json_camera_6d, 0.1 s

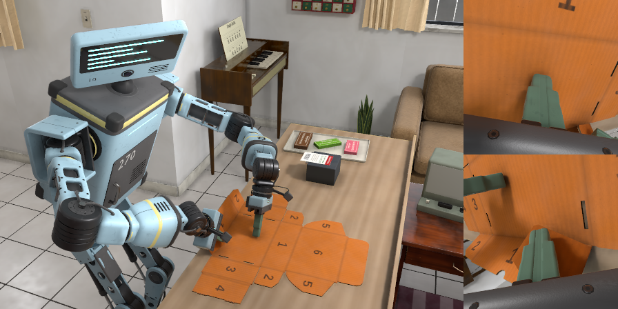R -30 256 1408, 40 41 82, -26 91 -33, 0. L 80 252 1481, -13 99 7, -35 2 -94, 0. Base. Camera 935, -2 -88 -47
{"right": {"position": [-0.030, 0.256, 1.408], "rotation": [0.882, 0.081, -0.465, -0.256, 0.909, -0.328], "gripper": 0.000}, "left": {"position": [0.080, 0.252, 1.481], "rotation": [0.926, 0.149, -0.347, -0.353, 0.018, -0.935], "gripper": 0.000}, "base": [0.000, 0.000, 0.000]}

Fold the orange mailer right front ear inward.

{"right": {"position": [-0.016, 0.261, 1.367], "rotation": [0.892, 0.083, -0.444, -0.270, 0.886, -0.376], "gripper": 0.000}, "left": {"position": [0.078, 0.258, 1.486], "rotation": [0.925, 0.160, -0.344, -0.352, 0.025, -0.936], "gripper": 0.000}, "base": [0.000, 0.000, 0.000]}
